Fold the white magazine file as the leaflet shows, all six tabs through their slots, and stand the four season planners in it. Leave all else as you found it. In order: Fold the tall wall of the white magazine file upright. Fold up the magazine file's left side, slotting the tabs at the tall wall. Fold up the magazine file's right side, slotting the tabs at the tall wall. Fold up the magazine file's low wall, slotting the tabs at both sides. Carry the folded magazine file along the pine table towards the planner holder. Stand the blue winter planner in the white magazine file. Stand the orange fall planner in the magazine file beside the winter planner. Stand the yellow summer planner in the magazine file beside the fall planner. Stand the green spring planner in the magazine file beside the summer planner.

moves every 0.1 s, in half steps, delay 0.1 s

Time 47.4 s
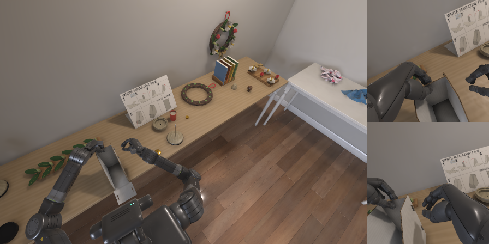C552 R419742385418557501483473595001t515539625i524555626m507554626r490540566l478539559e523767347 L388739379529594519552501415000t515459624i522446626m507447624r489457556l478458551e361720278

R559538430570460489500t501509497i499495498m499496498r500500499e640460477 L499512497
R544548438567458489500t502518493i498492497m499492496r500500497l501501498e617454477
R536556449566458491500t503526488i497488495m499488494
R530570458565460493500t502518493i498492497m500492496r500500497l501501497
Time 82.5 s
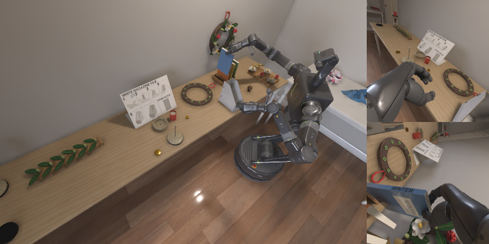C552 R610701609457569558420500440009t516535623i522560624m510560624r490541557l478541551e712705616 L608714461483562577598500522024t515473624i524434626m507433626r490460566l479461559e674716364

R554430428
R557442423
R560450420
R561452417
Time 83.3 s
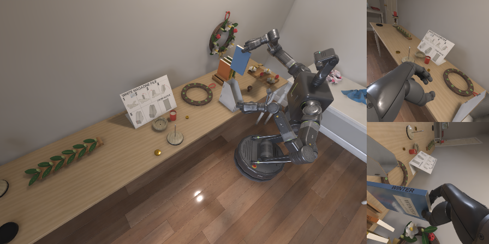C552 R632680576457569558420500440009t516535623i524559625m510560624r490543556l478542550e707693612 L608714461483562577598500522024t515473624i524434626m507433626r490460566l479461559e674716364

R526468398i497484493m495480489
R508476395t504536481i497486494
R489484391
R476492396t504535482m499483491
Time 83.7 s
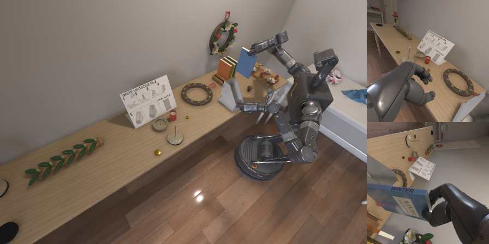C552 R634676555457569558420500441009t516535623i524560625m505559624r490543556l478542550e695683602 L608714461483562577598500522024t515473624i524434626m507433626r490460566l479461559e673716364

R468498407
R466502421t503536481i497484493
R474502441
R483500461
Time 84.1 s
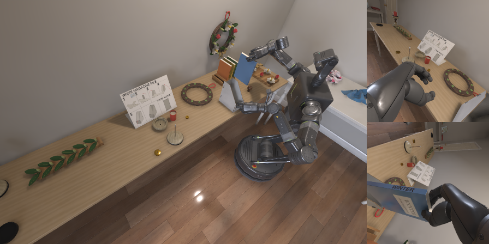C552 R628676539458570558419500441009t516535623i524560625m506560624r490543556l478542550e687680592 L608714460483562577598500522024t515473624i524434626m507433626r490460566l479461559e673716364

R493498481
hold
hold
hold
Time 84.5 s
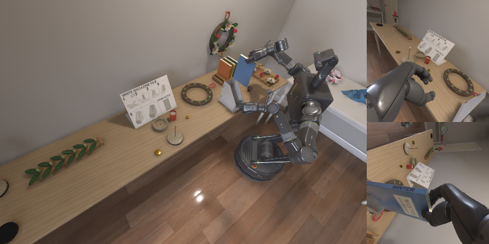C552 R626677535457570558420500441009t516535623i524560625m506560624r490543556l478542550e683679588 L608714461483562577598500522024t515473624i524434626m507433626r490460566l479461559e673716364

hold
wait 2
R505498502
hold
hold
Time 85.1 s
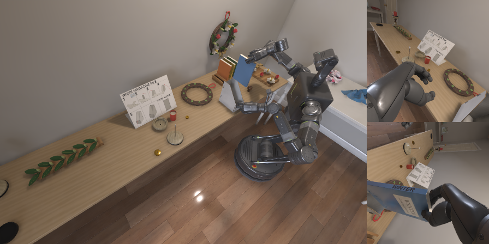C552 R626677535457569558420500440009t516535623i524560625m506560624r490543556l478542550e684679588 L608714460483562577598500522024t515473624i524434626m507433626r490460566l479461559e673716364

R503496503
Rt502536481m499483491
hold
R503508503
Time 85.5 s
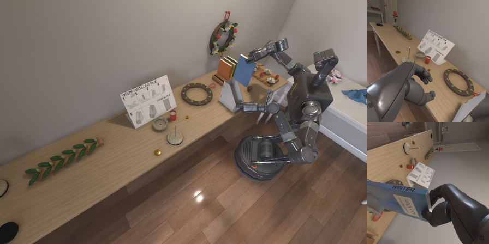C552 R626677536457569558420500440009t516535623i524560625m504560624r490543556l478542550e684679588 L608714461483562577598500522024t515473624i524434626m507433626r490460566l479461559e673716364

R503530507503496501500
R502558510503494501500t502536480i497483493
R502582510e507546530
R503596507500498500500
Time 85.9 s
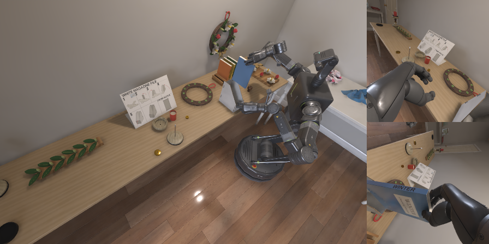C552 R626685537455569557421500438009t515535623i523560625m503560624r490543556l478542550e684686592 L608714460483562577598500522024t515473624i524434626m507433626r490460566l479461559e673716364

R506602504
R508604504t502536480i498482492
R508602505
R511602507
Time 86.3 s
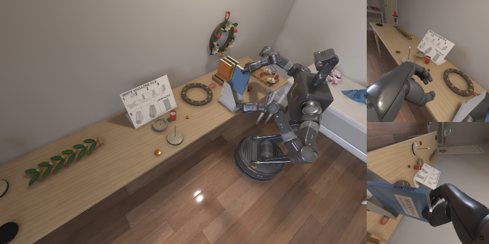C552 R626707538455569557422500438009t515536623i523560625m503560624r490543556l478542550e686698597 L608714460483562577598500522024t515473624i524434626m507433626r490460566l479461559e673716364

R515602505
R517598506
R519590506e519548516
R517576504t501536480i497483493e516538513
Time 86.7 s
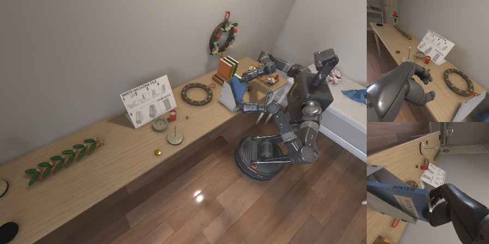C552 R628728539455569557421500438009t515535623i524560625m503560624r490543556l478542550e689710601 L608714460483562577598500522024t515473624i524434626m507433626r490460566l479461559e674716364

R511556502
R507540502
R503522501
R503518501
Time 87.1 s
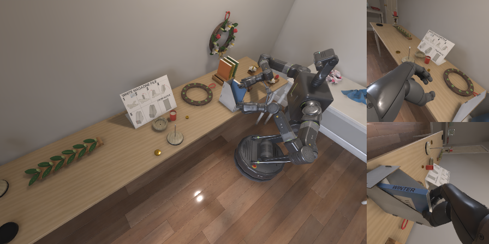C552 R630738539455569557421500438009t515536623i524560625m503560624r490543556l478542550e690715601 L608714461483562577598500522024t515473624i524434626m507433626r490460566l479461559e673716364

R503516501
R503510501
hold
hold
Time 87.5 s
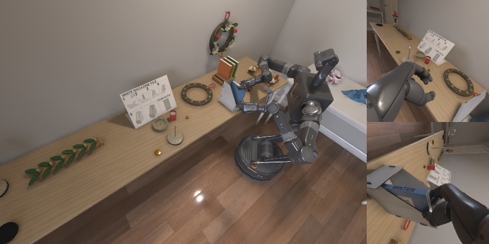C552 R630742539455569557421500438009t515536623i524560625m503560624r490543556l478542550e691717602 L608714461483562577598500522024t515473624i524434626m507433626r490460566l479461559e673716364

hold
R500496500t499519492i499491497m501491496
Rt501500500i500499500m500499500
R499494498t500499500i500501500m500501500
R499492498t500499500i500502500m500502500
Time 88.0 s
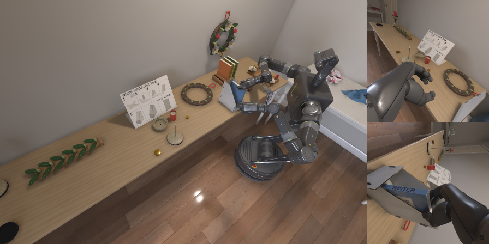C552 R630742539455569557421500438013t515533624i524561625m503561625r490543556l478542550e691717601 L608714461483562577598500522024t515473624i524434626m507433626r490460566l479461559e673716364

R502490499t499500500i500502500m500502500
R503486501t499499500i500502500m500502500
R503482503
R503478503
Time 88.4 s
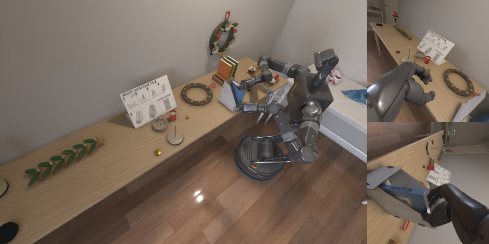C552 R629740538455569557421500438016t515532624i524563625m503563625r490543556l478542550e690716601 L608714460483562577598500522024t515473624i524434626m507433626r490460566l479461559e673716364

R503470503i500499500m500499500
R505460507
R507436523t500498500i499500500m501500500r500500503l500499501
R507418547i500501500m502501500r500499504l501498505
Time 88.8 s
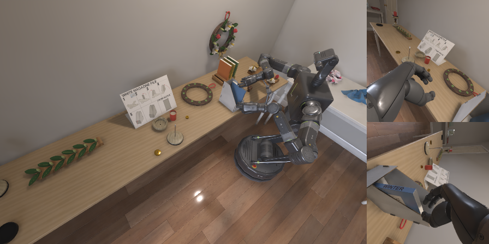C552 R630731540455569557421501438016t514531624i524563625m503563625r490543556l478542551e691711602 L608714460483562577598500522024t515473624i524434626m507433626r490460566l479461559e673716364

R499432577m503502500r500498507l501497505e556464547
R490462604t501498500i500501500l501498506e579482558
R484484617t501499500r500500503e590498558
R483492620498502501500t500499500r500500502l500500503
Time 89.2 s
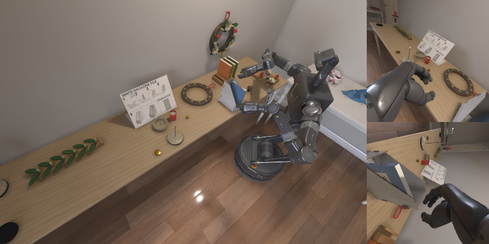C552 R628722559455569557421501438020t515529624i524564625m506564625r490541563l479539557e705707613 L608714461483562577598500522024t515473624i524434626m507433626r490460566l479461559e673716364

R480492618t500500501r500500502
R480494618500502500500l500500502
R480492618500502500500
R482494618r500499501
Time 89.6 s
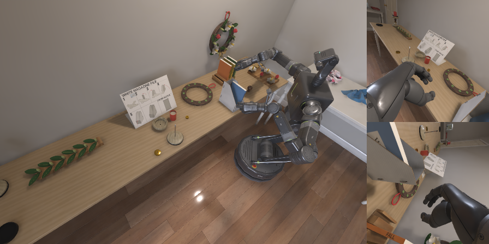C552 R625721580456569557421500439020t515529624i524564625m506565625r490541565l478539559e717708618 L608714461483562577598500522024t515473624i524434626m507433626r490460566l479461559e674716364

R481494616
R481496616
R479502617500502500500
R477510611e521498505
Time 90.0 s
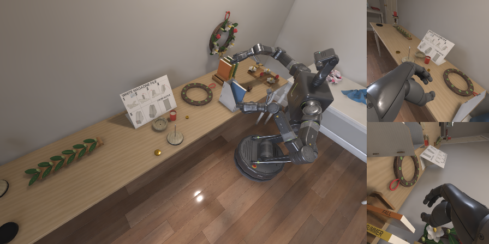C552 R620721607457570557420500440020t515529625i524564625m506565625r490540566l478539560e728709621 L608714461483562577598500522024t515473624i524434626m507433626r490460566l479461559e674716364

R479530591
R480550572
R486554542
R489544523
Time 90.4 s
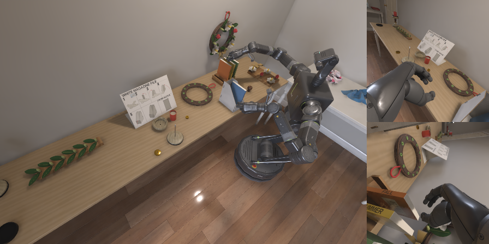C552 R617728622457570558420500440020t515529625i524564625m506565625r490540566l478539560e730709622 L608714461483562577598500522024t515473624i524434626m507433626r490460566l479461559e673716364

R496524508
hold
R501498497
hold
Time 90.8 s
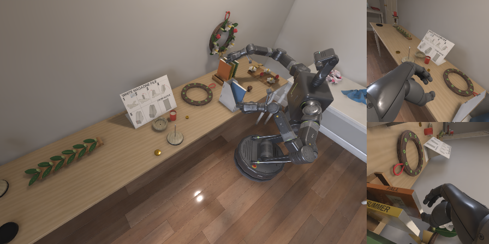C552 R616733623457569558420500440020t515529625i524564625m506565625r490540566l478539560e730711621 L608714461483562577598500522024t515473624i524434626m507433626r490460566l479461559e673716364

hold
hold
hold
R499496496498500501500
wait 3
